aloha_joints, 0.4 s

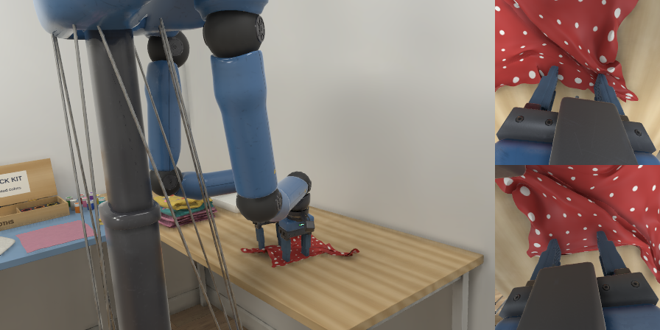R joints -43 6 83 6 -84 -49, 364 76 816, -1 13 -99, 100 3 0, 58. L joints 0 -14 103 6 -89 -95, 345 192 814, -1 -11 -99, -100 8 0, 58. Torso joints 777. Base. Camera -304 -1041 1368, 42 88 -20, 89 -44 -7
[0.005, -0.240, 1.790, 0.113, -1.558, -1.654, 0.61, -0.745, 0.098, 1.445, 0.098, -1.462, -0.862, 0.62, 0.777, 0.000, 0.000, 0.000]

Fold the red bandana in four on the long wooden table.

[0.048, -0.237, 1.781, 0.114, -1.553, -1.698, 0.61, -0.700, 0.063, 1.479, 0.102, -1.466, -0.907, 0.62, 0.777, 0.000, 0.000, 0.000]
